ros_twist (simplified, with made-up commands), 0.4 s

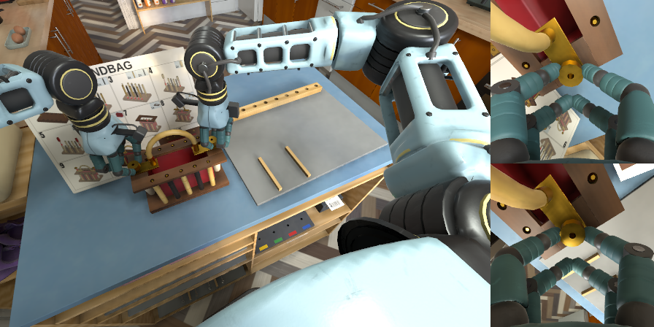R 469 -170 147, 0 0 -100, 74 -67 0, 18, tips 18 -17 130, 19 17 130, -19 5 127, -19 -5 127. L 512 48 148, 0 0 -100, -79 62 0, 18, tips 19 16 130, 19 -18 131, -19 -5 126, -19 6 126. Base. Head -31 54. Camera 118 -38 558, 51 -30 -81, -51 -86 0

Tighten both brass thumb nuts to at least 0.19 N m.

right_twist: {linear: {x: -0.006, y: 0.012, z: 0.000}, angular: {x: 0.00, y: 0.00, z: -0.70}}
right_gripper: {position: 0.003}
right_thumb: {thumb_x: 0.001, thumb_y: -0.007, thumb_z: 0.003}
right_index: {index_x: 0.000, index_y: 0.010, index_z: 0.007}
right_middle: {middle_x: 0.000, middle_y: 0.008, middle_z: 0.006}
right_ring: {ring_x: 0.000, ring_y: -0.010, ring_z: 0.007}
left_twist: {linear: {x: 0.007, y: -0.011, z: -0.001}, angular: {x: 0.00, y: 0.01, z: -0.79}}
left_gripper: {position: 0.003}
left_thumb: {thumb_x: 0.001, thumb_y: 0.005, thumb_z: 0.004}
left_index: {index_x: 0.000, index_y: -0.003, index_z: 0.003}
left_middle: {middle_x: 0.000, middle_y: -0.003, middle_z: 0.003}
left_ring: {ring_x: 0.000, ring_y: 0.003, ring_z: 0.003}
cmd_vel: {linear: {x: 0.000, y: 0.000}, angular: {z: 0.000}}
head: {pan: 0.00, tilt: 0.00}
